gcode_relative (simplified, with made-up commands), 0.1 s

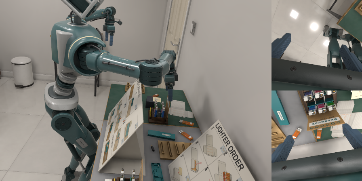R 466 -272 179, 17 -6 -98, 37 93 0, 110. L 298 366 281, 0 0 -100, 0 -100 0, 110. Base. Camera -126 -1148 708, 37 81 -46, 93 -36 11

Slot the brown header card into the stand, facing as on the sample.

T1 G91 G1 X-17.7 Y-15.7 Z3.8 A0.8 B1.5 C0.0 S110.0
